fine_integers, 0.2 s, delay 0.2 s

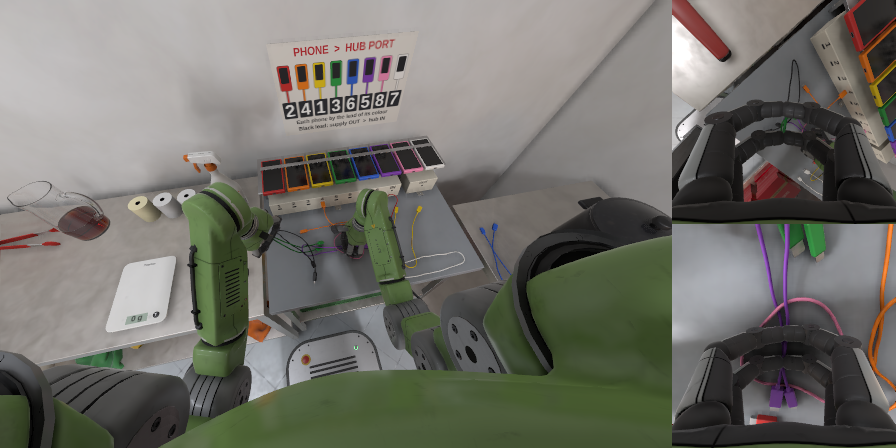R 442 -131 2, 1 22 -97, 100 -4 0, 0, tips 18 -5 130, 18 4 131, -18 5 130, -18 -8 130. L 417 108 222, 36 -6 -93, 71 -63 32, 0, tips 18 3 130, 18 -6 131, -18 -6 131, -18 6 131. Base. Camera 99 -14 738, 52 -11 -85, -20 -98 0
44186,-13100,169,-21422,-20662,-2415,0,1771,-474,13018,1842,405,13088,-1842,507,12997,-1842,-802,12996,41718,10781,22163,26188,12375,4537,0,1842,322,13044,1842,-552,13103,-1842,-570,13058,-1842,579,13137,0,0,0

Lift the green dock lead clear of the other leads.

44249,-13300,697,-21378,-20656,-2425,0,1836,1829,10838,1842,-2992,9590,-1842,-2733,9730,-1842,2569,9739,41545,11981,23819,26151,12006,5214,0,1842,-1971,10853,1842,2950,9599,-1842,2727,9731,-1842,-2752,9734,1,0,-2
